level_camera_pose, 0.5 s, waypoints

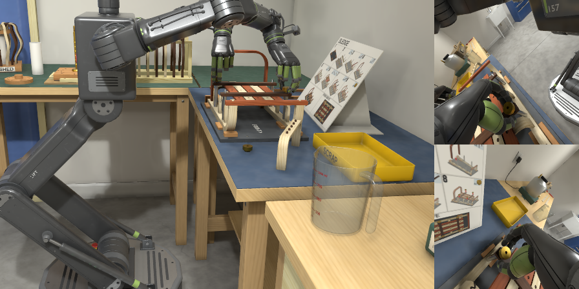R 233 289 1427, 0 100 -1, 49 0 -87, 30, tips 15 24 124, 24 69 125, 6 69 126, -10 40 66, -21 39 60. L 10 289 1559, 0 100 0, 1 0 100, 31, tips 15 -24 124, 24 -69 126, 6 -70 125, -10 -41 66, -21 -39 60. Base. Camera 1264, 1 33 95, 100 -4 0
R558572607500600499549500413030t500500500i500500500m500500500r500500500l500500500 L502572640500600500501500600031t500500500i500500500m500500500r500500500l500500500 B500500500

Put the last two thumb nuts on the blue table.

R559572607499600500570500428006t501515497i499491499m500491498r500500497l501500497 L503572640500600500474500597006t501484497i499510498m500508499r500500497l500500497
